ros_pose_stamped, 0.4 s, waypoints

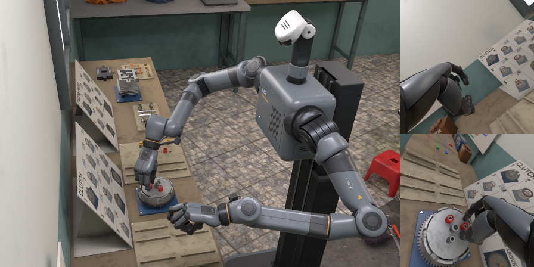R 557 -44 79, -1 1 -100, 60 80 0, 13, tips 17 26 124, 25 66 125, 6 44 72, -13 40 65. L 529 306 198, 64 -12 -75, -74 14 -66, 13, tips 17 -26 108, 26 -67 110, 6 -44 75, -13 -40 67. Base. Camera 731 1221 1154, -23 -80 -55, -97 25 4
right_pose: {position: {x: 0.5569, y: -0.0436, z: 0.0785}, orientation: {x: -0.318, y: -0.948, z: -0.002, w: 0.005}}
right_gripper: {position: 0.0133}
right_thumb: {thumb_x: 0.0171, thumb_y: 0.0255, thumb_z: 0.1241}
right_index: {index_x: 0.0253, index_y: 0.0664, index_z: 0.1246}
right_middle: {middle_x: 0.0056, middle_y: 0.0442, middle_z: 0.0719}
right_ring: {ring_x: -0.0131, ring_y: 0.0402, ring_z: 0.0646}
left_pose: {position: {x: 0.5287, y: 0.3065, z: 0.1978}, orientation: {x: -0.598, y: 0.721, z: -0.270, w: 0.223}}
left_gripper: {position: 0.0132}
left_thumb: {thumb_x: 0.0172, thumb_y: -0.0257, thumb_z: 0.1080}
left_index: {index_x: 0.0258, index_y: -0.0670, index_z: 0.1095}
left_middle: {middle_x: 0.0056, middle_y: -0.0438, middle_z: 0.0750}
left_ring: {ring_x: -0.0131, ring_y: -0.0401, ring_z: 0.0667}
base: {forward: 0.0000, left: 0.0000, turn_left: 0.000}

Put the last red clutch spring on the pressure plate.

right_pose: {position: {x: 0.5570, y: -0.0435, z: 0.0835}, orientation: {x: -0.318, y: -0.948, z: -0.002, w: 0.005}}
right_gripper: {position: 0.0132}
right_thumb: {thumb_x: 0.0170, thumb_y: 0.0257, thumb_z: 0.1241}
right_index: {index_x: 0.0251, index_y: 0.0667, index_z: 0.1245}
right_middle: {middle_x: 0.0056, middle_y: 0.0434, middle_z: 0.0749}
right_ring: {ring_x: -0.0132, ring_y: 0.0402, ring_z: 0.0662}
left_pose: {position: {x: 0.5286, y: 0.3066, z: 0.1979}, orientation: {x: -0.599, y: 0.721, z: -0.270, w: 0.223}}
left_thumb: {thumb_x: 0.0172, thumb_y: -0.0258, thumb_z: 0.1080}
left_index: {index_x: 0.0260, index_y: -0.0671, index_z: 0.1095}
left_middle: {middle_x: 0.0056, middle_y: -0.0438, middle_z: 0.0751}
left_ring: {ring_x: -0.0133, ring_y: -0.0401, ring_z: 0.0659}
